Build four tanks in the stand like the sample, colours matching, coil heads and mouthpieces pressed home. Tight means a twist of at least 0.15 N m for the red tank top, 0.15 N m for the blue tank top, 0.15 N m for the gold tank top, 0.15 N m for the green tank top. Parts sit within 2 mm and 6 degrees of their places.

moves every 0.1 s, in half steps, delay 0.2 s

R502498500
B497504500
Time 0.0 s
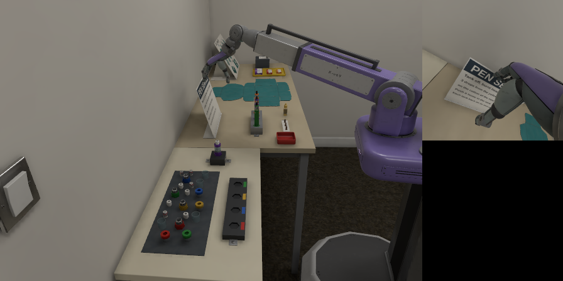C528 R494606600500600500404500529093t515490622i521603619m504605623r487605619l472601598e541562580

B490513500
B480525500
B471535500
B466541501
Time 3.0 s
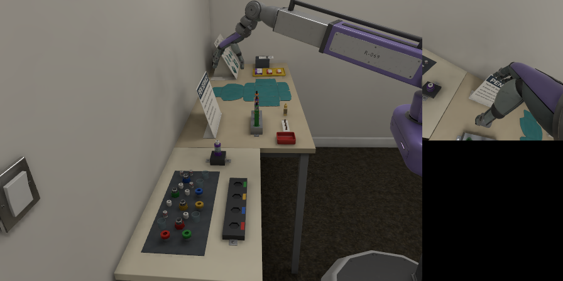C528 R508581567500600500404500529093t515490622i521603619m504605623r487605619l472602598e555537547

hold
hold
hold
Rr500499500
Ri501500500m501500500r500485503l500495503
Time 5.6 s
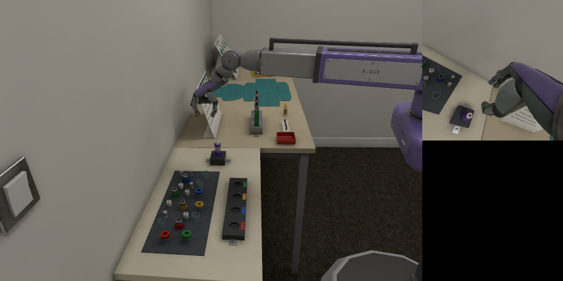C528 R481619523500600500404500528043t515518622i523576623m506576623r491532579l482532571e532569511

R446608405500498500500t499500500m500502500
R455592418t499496501
R468564444
R480538464
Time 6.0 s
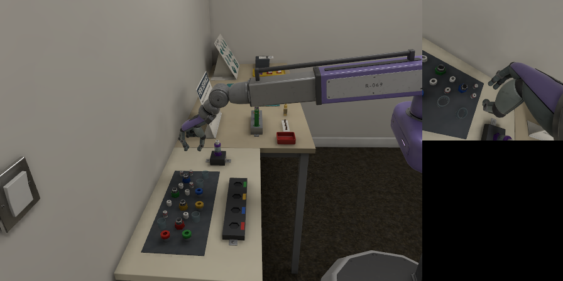C528 R467645501501600501404500528039t515520622i523574623m506574623r491532578l482532570e518593491

R492516485
R499504494
hold
hold
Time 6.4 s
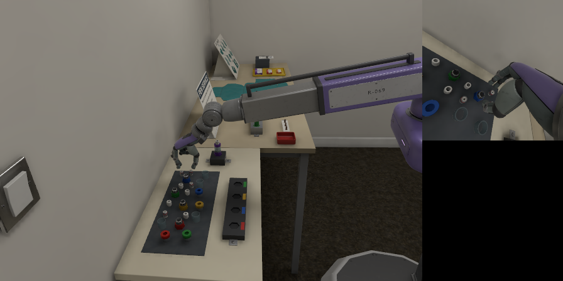C528 R463653494500600501404500528039t515520622i523574623m506575623r491532578l482532570e515598486

R502496502
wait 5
R504496502
hold
hold
hold
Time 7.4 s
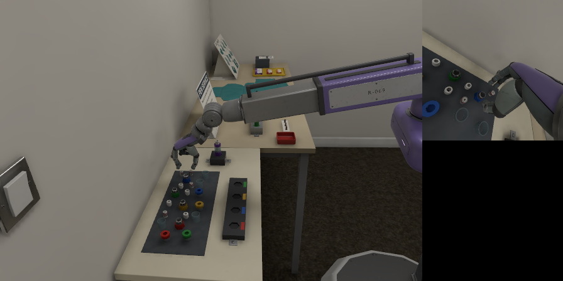C528 R463653494500600500404500528039t515520622i523574623m506575623r491532578l482532570e515598487

R502496500
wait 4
R500518498t500503500i500496500m500498500
R496538496498500502500t500505500i500494500m500496500
R498550496i500493500m500496500
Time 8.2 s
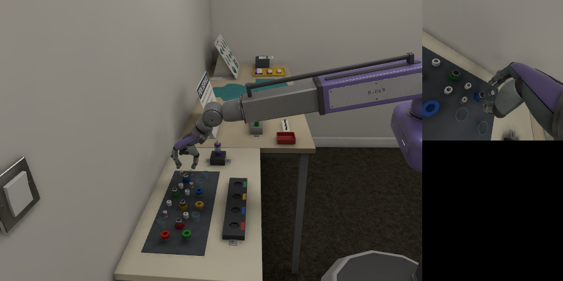C528 R463652494500600500404500528039t515520622i523574623m506575623r491532578l482532570e515597487

R500546498t500504500i500493500m500496500
R502534500t500503500i500494499m500496500
R502522500t500503500i500493499m500496500
R502510502t500503500i500494499m500496500
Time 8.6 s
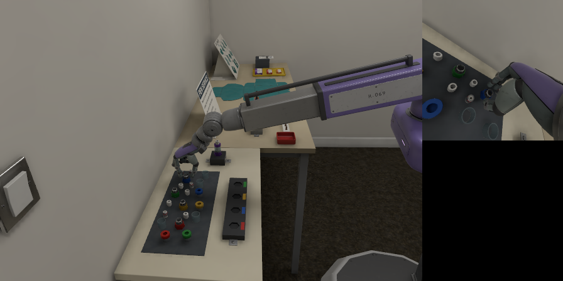C528 R462663493500600499404500528026t515526622i523565623m506569623r491532578l482532570e515607486

Rt500504500i500501500m500496500
Rt500499500m500496500
Rt499500500i500502500m500501500
Rt500506498i500497500m500498499r500499499l501500500
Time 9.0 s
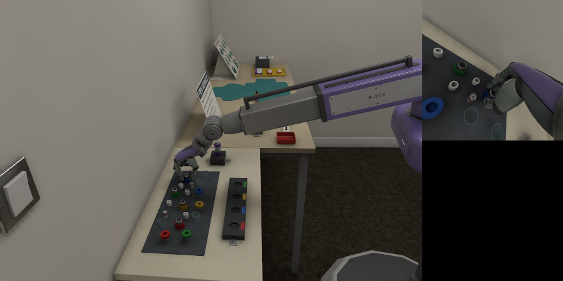C528 R462664493500600499404500528021t515528622i524563623m506566623r491532578l482532570e515608486

Rt501513496i499494499m500496498r500499496l501499497
Rt501508498i500497499m500497499l502499496
Ri500497500m500496499r500499496
Rt500508498i500496499m500495498r500499496l502500496
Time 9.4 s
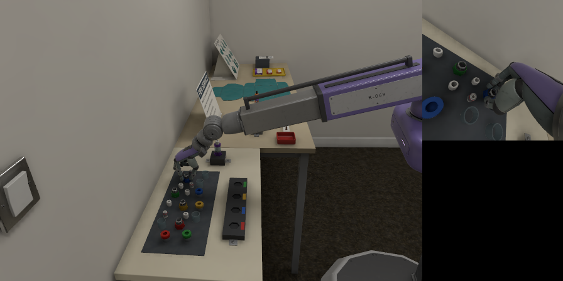C528 R462664493500600500404500528019t515529621i523562623m506566623r491531576l482531568e515608486

R502492500t500510498i499495499m500494498r500499496l501499496
R502482500t501511497i499494499m500493498r500499496l501499496
R506470497r500499496l501500496
R513456487m500493498r500499496l501500497
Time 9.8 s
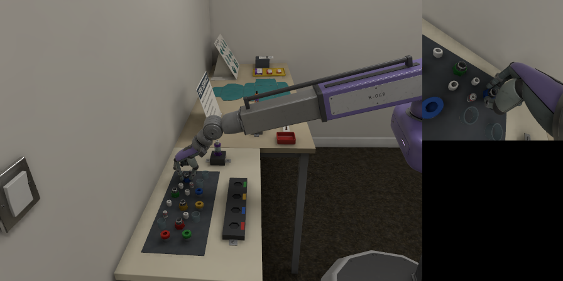C528 R462663493500600500404500528019t515530622i524562623m506566623r491530572l483530563e515607486

R529456471500504500500t501512496r500499496l501500497
R546468453500508500500m500493497r500499496l500500498
R564484431500512500500m500492497r500500496
R580492412500514500500t501513496i499494499r500500496l500501499
